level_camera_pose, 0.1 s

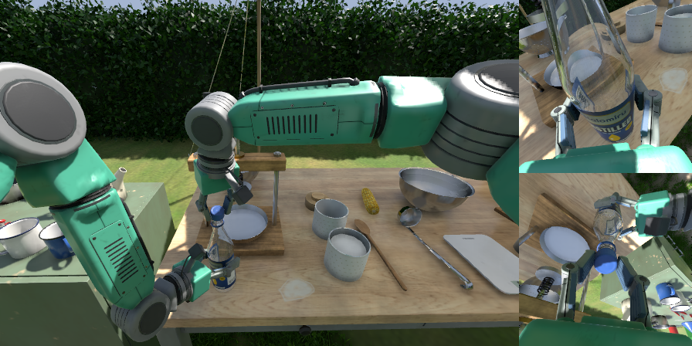R -94 291 376, -12 97 20, -87 0 -49, 31. L -91 449 389, 54 29 79, 83 0 -56, 64. Base. Head 0 27. Camera 568, 0 46 89, 100 0 0
R477573344488597520413500451031 L477612347554529579583500444064 B500500500 E500500

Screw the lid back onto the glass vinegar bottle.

R476574344488597520413500451021 L477612347554529579583500444054
